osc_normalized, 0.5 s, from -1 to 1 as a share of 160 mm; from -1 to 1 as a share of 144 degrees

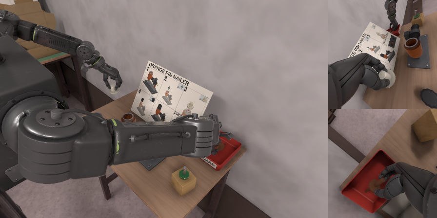R 664 -214 66, 83 -1 -56, -56 1 -83, 28, tips 12 20 105, 21 60 104, 5 61 105, -9 35 50, -18 34 46. L 471 277 229, -1 0 -100, -71 70 0, 17, tips 12 -23 104, 20 -52 106, 5 -54 105, -8 -36 47, -19 -35 42. Base. Camera 32 -501 795, 55 55 -63, 71 -70 1

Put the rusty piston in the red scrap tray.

[0.002, 0.004, 0.119, 0.000, 0.000, 0.000, 0.34, 0.006, 0.002, 0.000, -0.013, -0.019, 0.010, 0.004, -0.014, 0.002, 0.002, -0.006, 0.021, 0.002, -0.005, 0.013, 0.000, 0.000, 0.000, 0.000, 0.000, 0.000, 0.93, 0.000, 0.000, 0.000, 0.000, 0.000, 0.000, 0.000, 0.000, 0.000, 0.000, 0.000, 0.000, 0.000, 0.000, 0.000, 0.000, 0.000, 0.000]
